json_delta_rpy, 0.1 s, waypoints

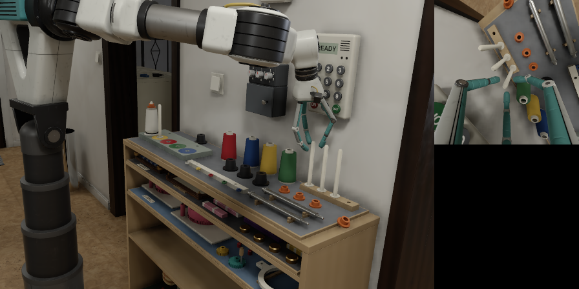R 582 -480 157, 25 -5 -97, -29 95 -13, 37, tips 0 -24 200, 21 12 200, -22 13 200. Base. Camera -459 -1007 477, 73 63 -28, 66 -75 3

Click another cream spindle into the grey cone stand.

{"arm": {"position": {"x": 2.8, "y": -0.2, "z": -12.0}, "rotation": {"roll": -0.2, "pitch": 0.2, "yaw": 0.0}, "grip": 0.09, "thumb": {"thumb_x": 0.0, "thumb_y": 12.0, "thumb_z": 0.0}, "index": {"index_x": -11.0, "index_y": -7.0, "index_z": 0.0}, "middle": {"middle_x": 11.0, "middle_y": -7.0, "middle_z": 0.0}}, "base": {"forward": 0.1, "left": 0.3, "turn_left": 0.0}}
